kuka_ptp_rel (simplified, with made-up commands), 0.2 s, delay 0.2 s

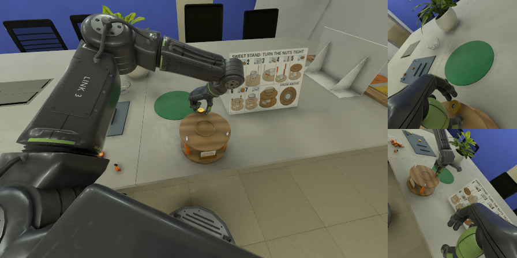R joints 130 67 -97 89 -54 89 151, 423 -320 344, -2 -2 -100, 51 86 -3, 36, tips 15 21 125, 23 72 125, 6 73 125, -10 40 66, -22 39 60. L joints 111 18 -115 92 88 -102 141, 501 141 130, -2 0 -100, -28 -96 1, 37, tips 15 -21 124, 24 -73 125, 7 -73 125, -10 -41 66, -21 -39 60. Torso joints 296. Base. Head 20 50. Camera 94 24 509, 60 22 -77, 34 -94 0

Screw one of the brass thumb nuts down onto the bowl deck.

R: PTP_REL {A1 -0.05, A2 0.00, A3 -0.02, A4 -0.10, A5 0.01, A6 0.00, A7 -0.10}
R: GRIP(36.2)
L: PTP_REL {A1 -0.14, A2 -0.47, A3 -0.07, A4 -0.61, A5 0.02, A6 -0.24, A7 -0.11}
L: GRIP(37.5)
